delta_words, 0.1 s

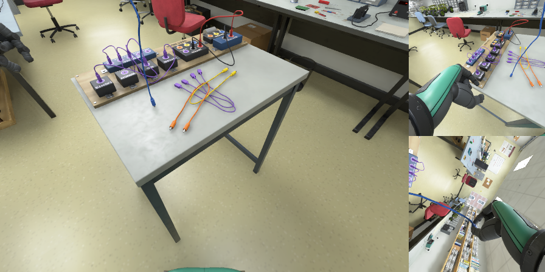R -161 -82 481, 29 23 93, -96 0 29, 0, tips 14 36 124, 16 58 125, 7 45 63, -10 43 56, -22 42 51. L -382 191 362, 46 89 0, -1 1 -100, 13, tips 15 -27 124, 15 -66 125, 6 -43 74, -10 -40 66, -21 -39 59. Base. Head 0 40. Camera 401, 0 77 64, 100 0 0

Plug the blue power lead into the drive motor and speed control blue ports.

R down 6 close 1t501507498i501494498m500500500r500500500l500500500 L right 14 down 18 away 6 ccw 1 tipright 1 close 1t500500500i500500500m500500499r500500500l500499500 B500500500 E501500
